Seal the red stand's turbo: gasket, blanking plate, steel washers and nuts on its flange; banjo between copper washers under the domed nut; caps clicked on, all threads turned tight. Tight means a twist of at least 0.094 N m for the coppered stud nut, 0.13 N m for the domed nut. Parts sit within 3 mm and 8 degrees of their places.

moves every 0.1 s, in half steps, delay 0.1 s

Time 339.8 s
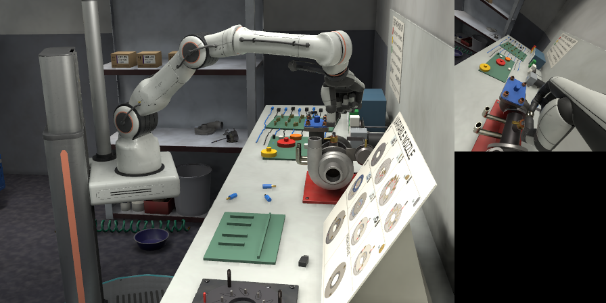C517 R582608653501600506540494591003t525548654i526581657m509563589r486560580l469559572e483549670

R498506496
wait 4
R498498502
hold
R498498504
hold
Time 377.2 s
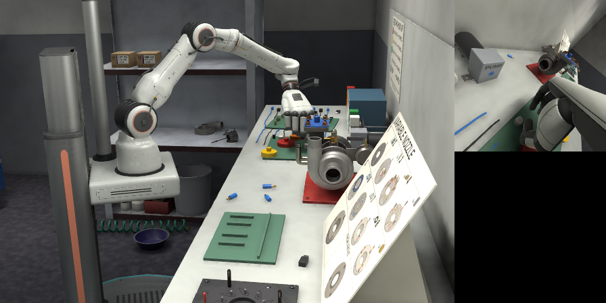C517 R572647752501600492516491402011t524543655i525590657m509562606r486557594l470555584e479545737

R498504508
hold
R498498500502500502500
hold
hold
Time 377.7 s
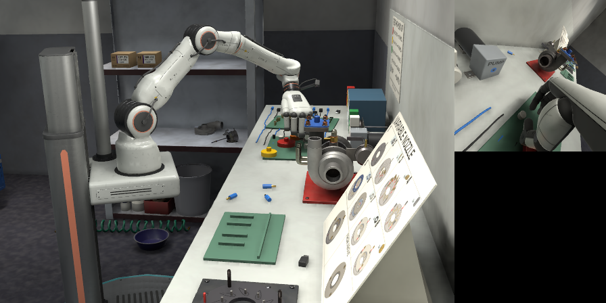C517 R572648754500600493514493401011t524543655i525590657m509562606r486557594l470555584e481548739

hold
R500498496
R500498494
R500498492
R500498494
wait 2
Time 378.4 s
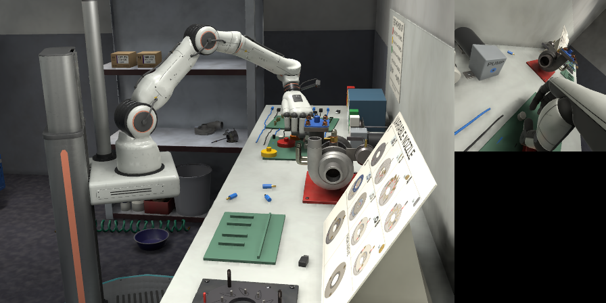C517 R572648753500600493514493401011t524543655i525590657m509562606r486557594l470555584e481548738

hold
hold
hold
hold
hold
R498498500
hold
hold
R498498498
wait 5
R510512498
R518524498
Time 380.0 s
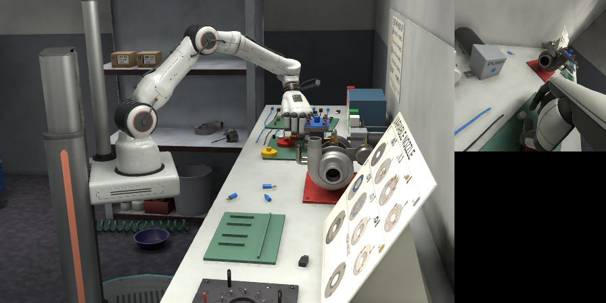C517 R572648754500600493514493401011t524543655i525590657m509562606r486557594l470555584e481548739

R514530498
R504522498
R498512496
R498502496
hold
